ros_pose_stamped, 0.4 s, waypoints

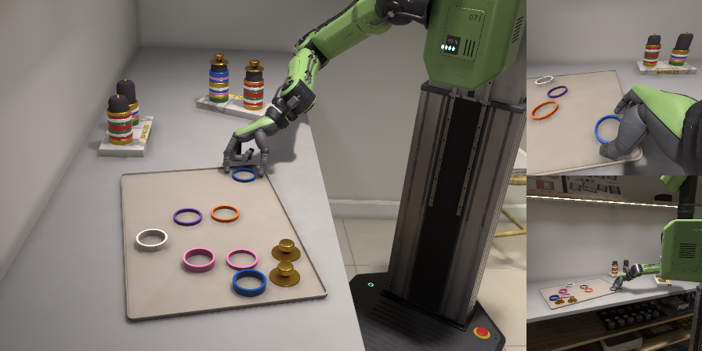R 418 -360 818, 52 26 -81, 44 -90 0, 44, tips 15 6 124, 15 87 125, 6 43 74, -10 40 66. Base. Camera 1401 349 1450, -74 -49 -47, -57 82 5
pose: {position: {x: 0.4176, y: -0.3605, z: 0.8181}, orientation: {x: -0.927, y: -0.215, z: -0.298, w: 0.069}}
gripper: {position: 0.0443}
thumb: {thumb_x: 0.0152, thumb_y: 0.0059, thumb_z: 0.1241}
index: {index_x: 0.0150, index_y: 0.0869, index_z: 0.1255}
middle: {middle_x: 0.0061, middle_y: 0.0434, middle_z: 0.0742}
ring: {ring_x: -0.0099, ring_y: 0.0402, ring_z: 0.0660}
base: {forward: 0.0000, left: 0.0000, turn_left: 0.000}

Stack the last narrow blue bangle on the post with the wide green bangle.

pose: {position: {x: 0.4176, y: -0.3604, z: 0.8178}, orientation: {x: -0.927, y: -0.218, z: -0.298, w: 0.070}}
gripper: {position: 0.0375}
thumb: {thumb_x: 0.0146, thumb_y: 0.0110, thumb_z: 0.1242}
index: {index_x: 0.0150, index_y: 0.0824, index_z: 0.1255}
middle: {middle_x: 0.0061, middle_y: 0.0435, middle_z: 0.0743}
ring: {ring_x: -0.0099, ring_y: 0.0402, ring_z: 0.0661}
